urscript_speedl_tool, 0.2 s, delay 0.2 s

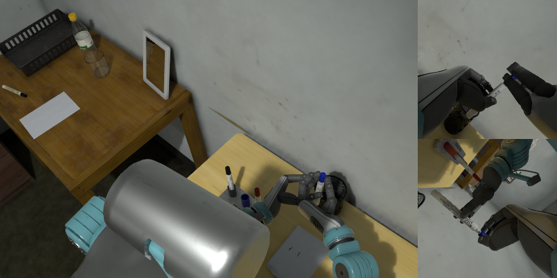R 138 846 514, 35 -5 93, -94 -4 35, 8, tips 17 35 124, 22 58 125, 5 58 125. L 132 913 525, 99 4 -10, -10 9 -99, 9, tips 16 -35 124, 22 -59 125, 3 -60 125. Base. Camera 1836, -12 78 62, 99 16 0

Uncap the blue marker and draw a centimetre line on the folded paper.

speedl(in_tool([0.000, -0.002, 0.001, 0.00, 0.00, 0.00]), a=5) # right
rq_move(255) # right
set_thumb([0.000, 0.000, 0.000]) # right
set_index([0.000, 0.000, 0.000]) # right
set_middle([0.000, 0.000, 0.000]) # right
speedl(in_tool([0.000, 0.000, 0.000, 0.00, 0.00, 0.00]), a=5) # left
rq_move(255) # left
set_thumb([0.000, 0.000, 0.000]) # left
set_index([0.000, 0.000, 0.000]) # left
set_middle([0.000, 0.000, 0.000]) # left
set_base([0.000, 0.000, 0.00])
